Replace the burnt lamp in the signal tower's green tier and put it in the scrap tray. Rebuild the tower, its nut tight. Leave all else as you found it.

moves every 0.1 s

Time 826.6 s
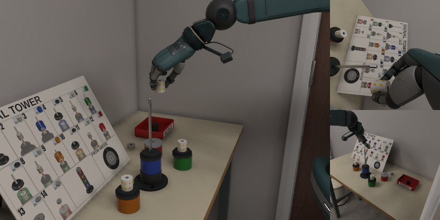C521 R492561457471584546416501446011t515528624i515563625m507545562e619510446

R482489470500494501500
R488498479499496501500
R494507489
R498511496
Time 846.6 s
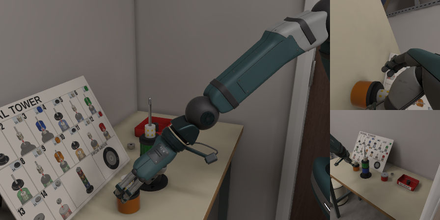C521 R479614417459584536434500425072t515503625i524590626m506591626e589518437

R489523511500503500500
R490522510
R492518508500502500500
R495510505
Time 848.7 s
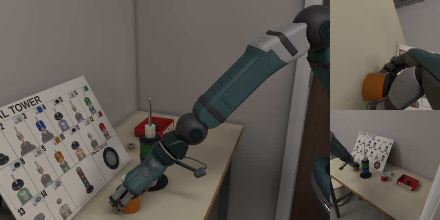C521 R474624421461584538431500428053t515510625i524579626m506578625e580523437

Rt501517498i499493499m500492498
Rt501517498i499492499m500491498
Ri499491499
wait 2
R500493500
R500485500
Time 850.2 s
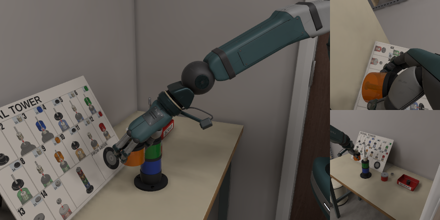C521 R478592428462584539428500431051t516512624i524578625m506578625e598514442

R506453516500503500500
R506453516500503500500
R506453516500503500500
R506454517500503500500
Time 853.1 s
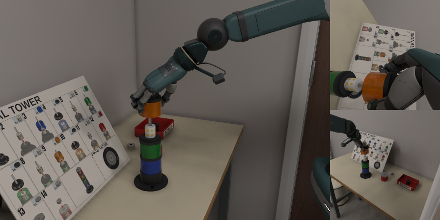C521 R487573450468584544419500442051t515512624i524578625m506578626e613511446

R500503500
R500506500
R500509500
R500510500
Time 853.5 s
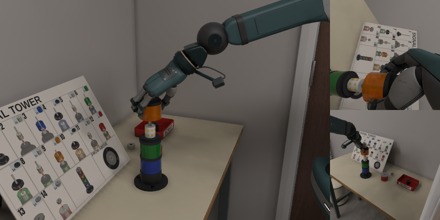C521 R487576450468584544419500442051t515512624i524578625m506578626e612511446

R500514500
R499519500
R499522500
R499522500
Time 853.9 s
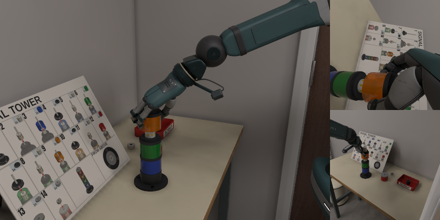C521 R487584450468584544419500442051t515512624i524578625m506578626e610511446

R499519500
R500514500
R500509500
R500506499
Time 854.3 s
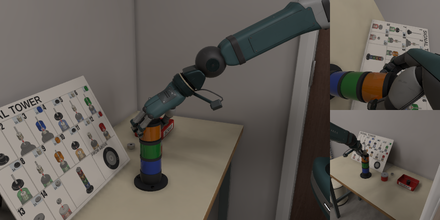C521 R487589450468584544419500442051t515512624i524578625m506578626e607511446

hold
hold
hold
R500500500t500509500i500496500m500495499
Rt499500500i500499500m500499500
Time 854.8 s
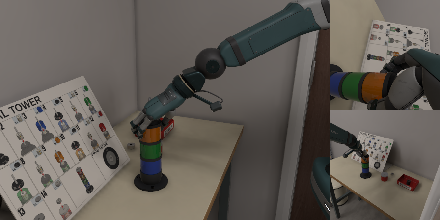C521 R487590450468584544419500442052t515511624i524578625m506578626e607512446

Rt500498500i500502500m500502500
Rt500497500i500504500m500504500
Rt500491500i500512500m500513500
Ri500510500
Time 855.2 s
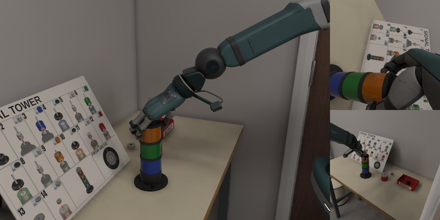C521 R487590450468584544419500442068t515504625i524587626m506587626e607512446

Rt500496500m500507500
hold
R502496498500499500500t500502500m500500499
R505488494t500501500
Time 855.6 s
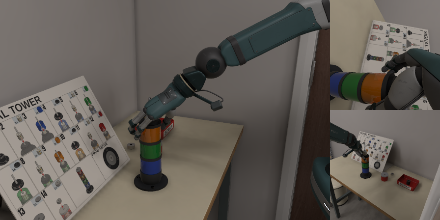C521 R487589449468584544419500441072t515503625i524590625m506590625e608511446

R510479490500498500500
R514472487500497500500
R521474491
R529482499
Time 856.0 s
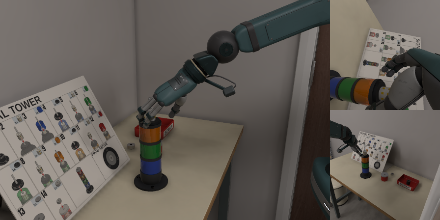C521 R493580445466584543421500439072t515503625i524590625m506591625e616510445

R537491509500502499500
R542496519500504499500
R539499530500507500500
R529500539500510500500
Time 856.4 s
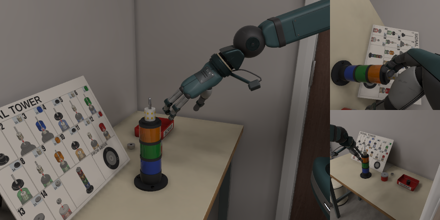C521 R511577454469584545417499445072t515503625i524590625m506591625e633510445

R514503544500511499500
R501507545500511499500
R489516541500510499500
R480527537500508500500
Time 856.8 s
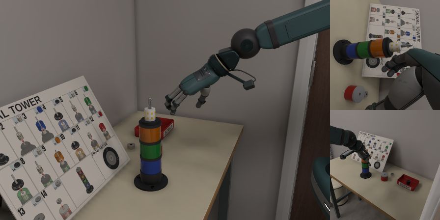C521 R510582470477584549409500458072t515503625i524590625m506591625e632510444

R473538531501505500500
R470544525501503500500
R469545519501502500500
R469545515
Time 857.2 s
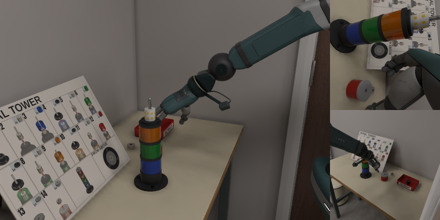C521 R498600480480584550408501462072t515503625i524590625m506591625e612511449

R473540511500501501500
R479531507
R487519504
R494509502
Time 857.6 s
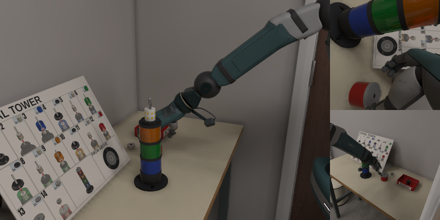C521 R490611483480584550407500463072t515503625i524590625m506591625e598514452

hold
hold
hold
R498507504500501500500
R497515509
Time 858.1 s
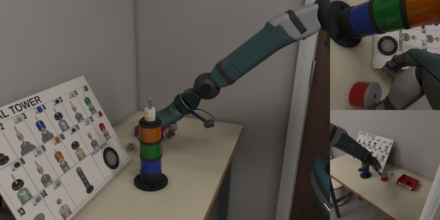C521 R490612483480584551407500463072t515503625i524590625m506591625e596515453

R495522513500502500500
R495524515500503500500
R495522514
R496518512500502500500
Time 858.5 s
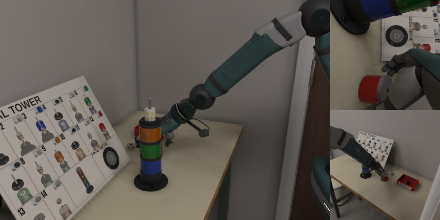C521 R488622489482584551406500466072t515503625i524590625m506591625e589519456

R498510507
hold
hold
hold
Rt500504500i500495500m500495500
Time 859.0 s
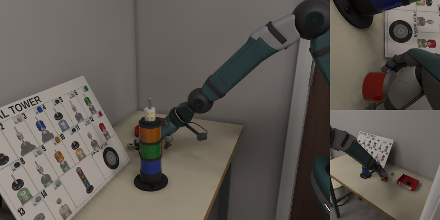C521 R488624491482584551406500467072t515503625i524590625m506591625e587520457

R500500500
Rt500504500i500495500m500495500
Rt500504500i500495500m500495500
Rt500504500i500495500m500495500
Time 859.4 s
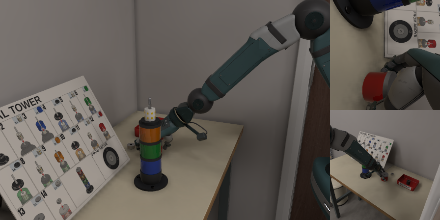C521 R488624491482584551406500467062t515507625i524584625m506584625e587520457

Rt500504500i500495500m500495500
Rt500504500i500495500m500495500
Rt500504500i500495500m500495500
Rt500502500i500499500m500499500
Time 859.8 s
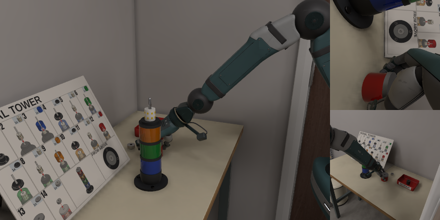C521 R488624491482584551406500467053t515511625i524579626m506579625e587520457

Rt500508500i499497500m500498500
Rt501515499i499494500m500495499
Rt501517498i499493499m500494498
Rt501517498i499491499m500491498
Ri499490498
hold
R500499500
R500493500
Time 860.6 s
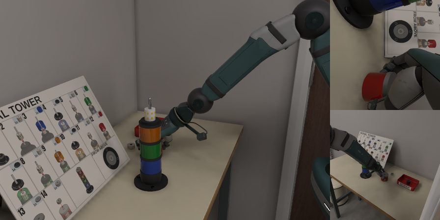C521 R488624490482584551406500467051t515512625i524578625m506578625e587520457

R500485500
R500476497
R500469494500499500500
R500463490500498500500
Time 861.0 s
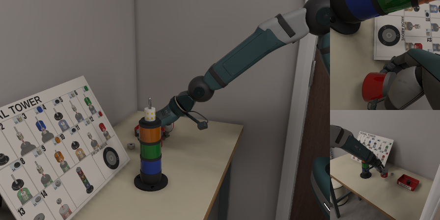C521 R488615489482584551406500467051t515512625i524578625m506578625e592517455

R500460487500497500500
R500457483500497500500
R500455482500496500500
R500454480500496500500
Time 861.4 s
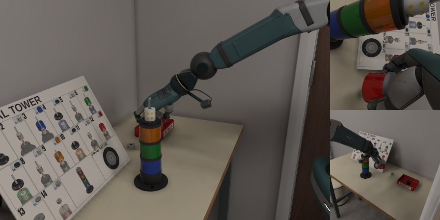C521 R488595482479584550408500461051t515512625i524578625m506578625e602513451

R500455480500496500500
R500454480500496500500
R500454479500496500500
R500454479500496500500
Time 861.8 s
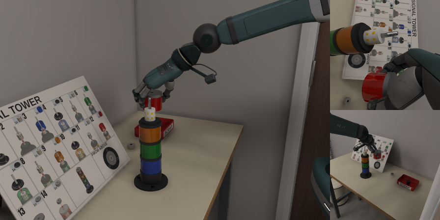C521 R487575473476584549410500456051t515512625i524578625m506578625e609511448

R499455478500496500500
R499457476500495499500
R500460474500495499500
R500470475499495500500
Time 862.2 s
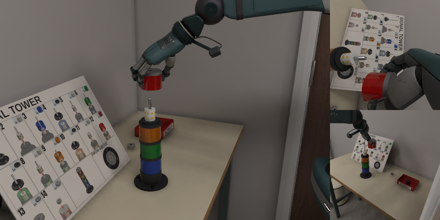C521 R487557463473584547414500449051t515512625i524578625m506578625e613511447

R500480477499496500500
R500493479500496500500
R500505480500496500500
R500516481500496500500
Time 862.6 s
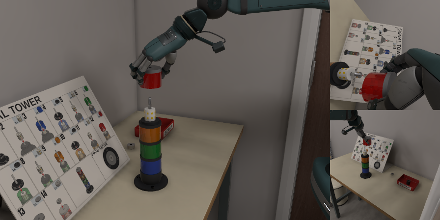C521 R487556454470584545417500444051t515512625i524578625m506578625e614510446

R499524482500496500500
R500527487
R500526493
R500522498
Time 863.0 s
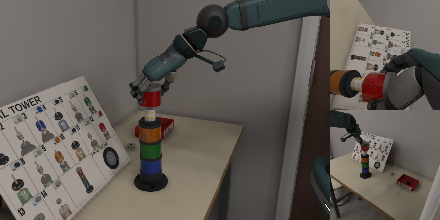C521 R487567450469584544419500442051t515512625i524578625m506578625e613510446

R500517499
R501509499
hold
R500500500
R500500500500500500500
R500501500
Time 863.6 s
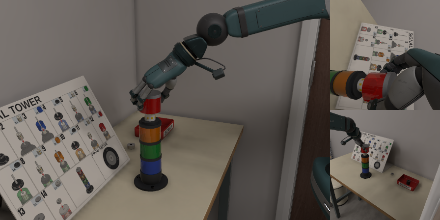C521 R487570450469584544419500442051t515512625i524578625m506578625e613511446

R500502500
R500504500
R500506500
R500505500
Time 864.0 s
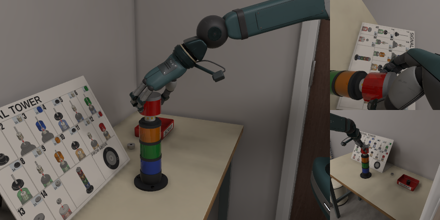C521 R487572450469584544419500442051t515512625i524578625m506578625e612511446

hold
R500501500
hold
hold
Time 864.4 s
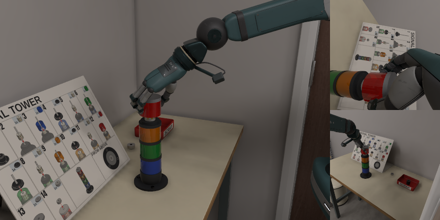C521 R487573450469584544419500442051t515512625i524578625m506578625e612511446

R500503500
R499507499
R499509499
R500509499
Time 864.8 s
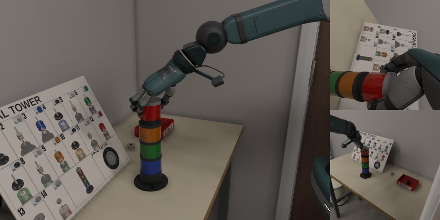C521 R487575450469584544419500442051t515512625i524578625m506578625e611511446

R500507500t500517497i499492499
R500506500
R500504500
hold
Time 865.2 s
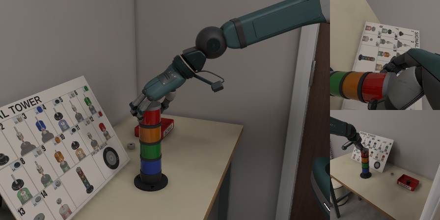C521 R487578450469584544419500442051t515512624i524578625m506578625e611511446

hold
R500500500t500513499i500494500m500494499
Rt500504500i500498500m500498500
Rt500499500i500501500m500501500
Rt500497500i500503500m500503500
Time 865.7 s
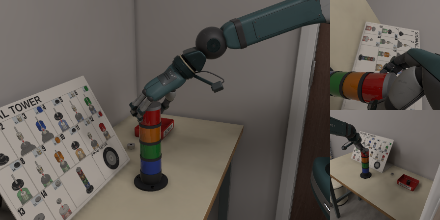C521 R487578450469584544419500442054t515510624i524579625m506579625e611511446

Rt500495500i500505500m500505500
Rt500490500i499511500m500511500
Rt500494500m500509500
Ri500505500m500505500
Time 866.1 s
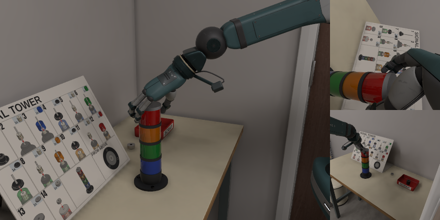C521 R487578450469584544419500442072t514502624i524589626m506589625e611511446

R501499499t501501500i500501500
R503492496500499500500
R506484492500498500500
R509476489
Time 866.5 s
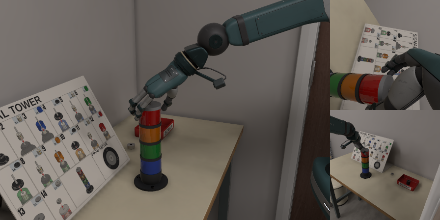C521 R488575448468584544419500441072t515503624i524590626m506590625e613511445

R508473490499499500500
R503477501497503499500
R497486512494508498500
R491493523492513497500
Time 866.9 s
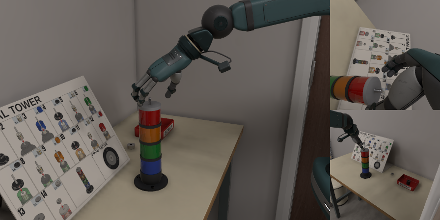C521 R490566448471586541417498445072t515503624i524590626m506590625e615510446

R488498530491515497500
R486501534491516498500
R486503535491516498500
R487507535491516498500
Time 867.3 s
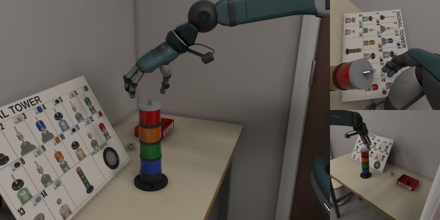C521 R485566461483592534406496465072t515503624i524590626m506590625e607512447

R486512535491516499500
R486518535491516499500
R487524536491516499500
R487532536492516499500
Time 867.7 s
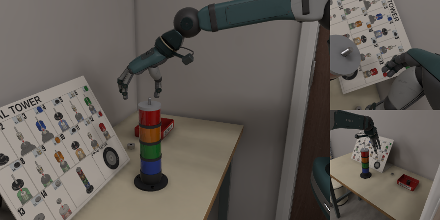C521 R480572472492596526401495486072t515503624i524590626m506590625e598514451

R487537535492515499500
R488542534492515500500
R489544533492514500500
R489545531493514500500
